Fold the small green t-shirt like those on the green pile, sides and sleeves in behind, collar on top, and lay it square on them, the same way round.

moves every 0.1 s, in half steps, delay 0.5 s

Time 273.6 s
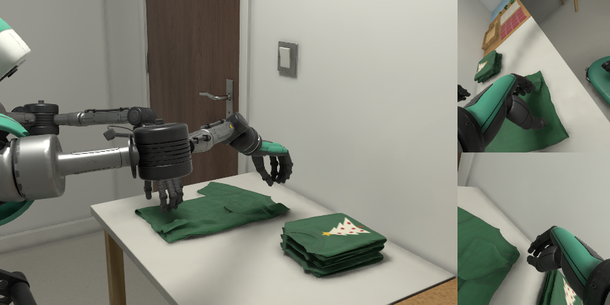C517 R529619570524597511569476568003t515538624i521556625m504556625r487556622l473558610e472567469 L454629564495600506437492578070t515496624i521411626m504411625r487410622l472409608e366589612

L486480522496480495500
L485482523496480495500
L484484522498480497500
L491488514
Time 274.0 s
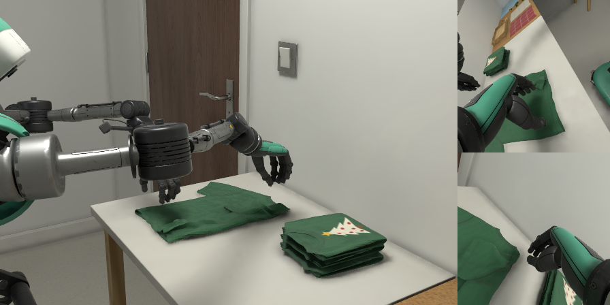C517 R529619570524597511569476568003t515538624i521556625m504556625r487556622l473558610e472567469 L451624568497600503428496569070t515496624i521411626m504411625r487410622l472409608e361588614

L496496505500496500500
hold
hold
B501501500
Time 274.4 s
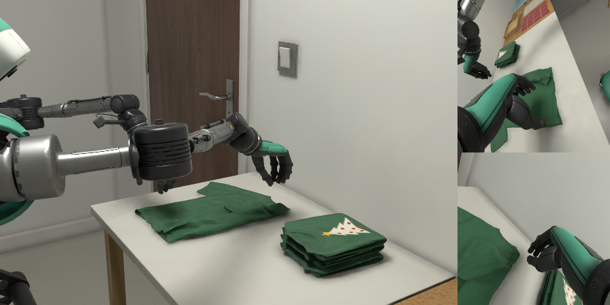C517 R529619570524597511569476568003t515538624i521556625m504556625r487556622l473558610e472567469 L448621573500600501419500559070t515496624i521411626m504411625r487410622l472409608e353586616

B505502498
B513503494
B521505490
L507502503498500501500 B525506488
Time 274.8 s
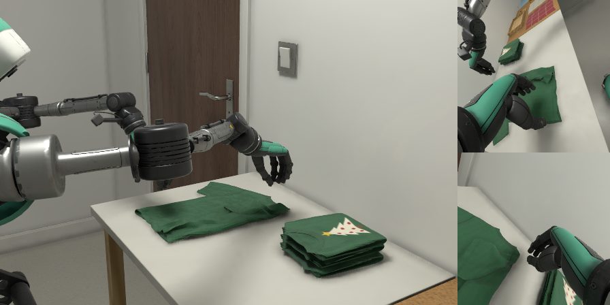C517 R529619570524597511569476568003t515538624i521556625m504556625r487556622l473558610e472567469 L448620573500600500418500557070t515496624i521411626m504411625r487410622l472409608e352586616

B525506488
B521505490
B513504493
L495496496
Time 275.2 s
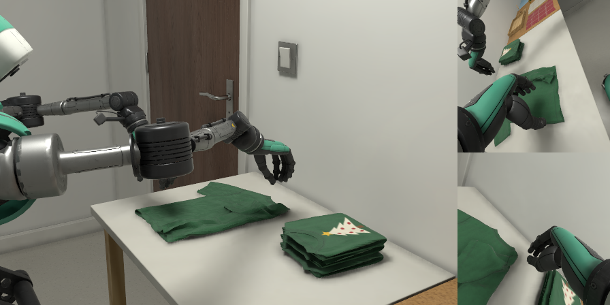C517 R534618571524597510571475566003t515538624i521556625m504556625r487556622l473558610e475567471 L454620576500600501419500559070t515496624i521411626m504411625r487410622l472409608e358586620

hold
hold
hold
hold
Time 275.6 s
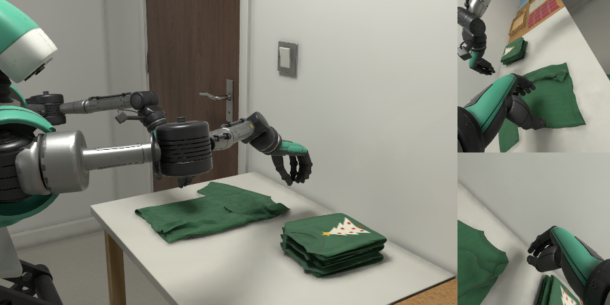C517 R543619573524597509573476564003t515538624i521556625m504556625r487556622l473558610e481567474 L463620580499600500421500561070t515496624i521411626m504411625r487410622l472409608e368586627

hold
hold
hold
R468498486500488503500t500495500i500505500m500505500r500505500l500505500 L506500523502506499500t500496500i500504500m500504500r500504500l500507501
